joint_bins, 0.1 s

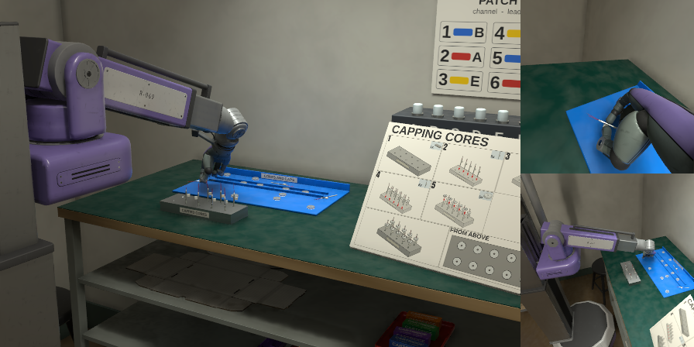R joints 0 71 99 40 -62 -52, 614 131 825, -28 20 -94, 73 68 -7, 0, tips 18 37 104, 19 57 103, 7 34 79, -8 30 71, -17 31 63. Torso joints 703. Base. Camera -752 -1071 1341, 78 57 -26, 59 -81 0

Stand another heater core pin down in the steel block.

129 127 131 128 123 119 1 128 128 128 128 128 128 128 128 128 128 128 128 128 128 128 128 128 128 128
